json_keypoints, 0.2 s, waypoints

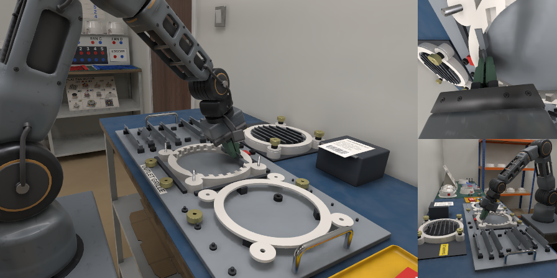R 514 98 844, 40 1 -92, -92 0 -40, 2. Base. Camera 132 -475 1129, 45 82 -35, 88 -47 3
{"arm": {"points": [467.0, 97.6, 954.7, 524.3, 98.5, 848.7, 504.5, 98.5, 840.2]}, "base": [0.0, 0.0, 0.000]}

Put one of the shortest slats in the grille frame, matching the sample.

{"arm": {"points": [466.7, 98.2, 952.8, 523.4, 99.0, 846.5, 505.0, 99.0, 838.6]}, "base": [0.2, 0.0, 0.000]}
